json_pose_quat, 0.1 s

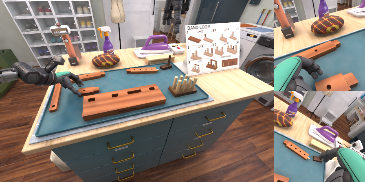R 581 -150 328, 0 0 -100, 100 0 0, 96, tips 15 -12 123, 24 105 124, 6 106 125, -10 40 66, -22 39 60. L 620 242 41, 8 -45 -89, -98 -17 0, 57, tips 15 -10 125, 24 -83 126, 6 -82 125, -10 -40 66, -21 -39 59. Base. Head -4 33. Camera 145 -6 415, 76 -6 -65, -7 -100 1
{"right": {"position": [0.581, -0.150, 0.328], "rotation": [0.000, 0.707, 0.707, 0.001], "gripper": 0.096, "thumb": [0.015, -0.012, 0.123], "index": [0.024, 0.105, 0.124], "middle": [0.006, 0.106, 0.125], "ring": [-0.010, 0.040, 0.066], "little": [-0.022, 0.039, 0.060]}, "left": {"position": [0.620, 0.242, 0.041], "rotation": [0.153, 0.745, -0.624, 0.180], "gripper": 0.057, "thumb": [0.015, -0.010, 0.125], "index": [0.024, -0.083, 0.126], "middle": [0.006, -0.082, 0.125], "ring": [-0.010, -0.040, 0.066], "little": [-0.021, -0.039, 0.059]}, "base": [0.000, 0.000, 0.000], "head": [-0.067, 0.577]}

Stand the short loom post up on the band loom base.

{"right": {"position": [0.581, -0.150, 0.327], "middle": [0.005, 0.106, 0.125], "little": [-0.021, 0.039, 0.060]}, "left": {"position": [0.621, 0.236, 0.028], "rotation": [0.154, 0.745, -0.624, 0.180], "gripper": 0.049, "thumb": [0.015, -0.013, 0.125], "index": [0.024, -0.078, 0.126], "middle": [0.006, -0.077, 0.125]}}
